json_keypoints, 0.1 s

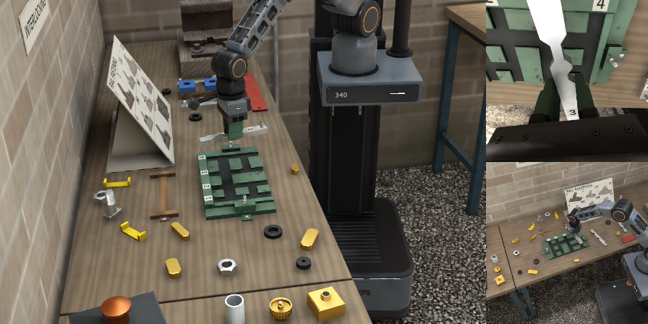R 456 -363 121, 0 0 -100, -92 -39 0, 24. Base. Camera 1962 -241 874, -87 -6 -49, -4 100 -4
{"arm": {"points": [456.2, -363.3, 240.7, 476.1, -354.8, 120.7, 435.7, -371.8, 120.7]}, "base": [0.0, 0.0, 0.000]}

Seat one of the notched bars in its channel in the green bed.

{"arm": {"points": [455.4, -363.3, 242.7, 464.6, -359.3, 122.7, 445.8, -367.2, 122.7]}, "base": [-0.2, 0.0, 0.000]}
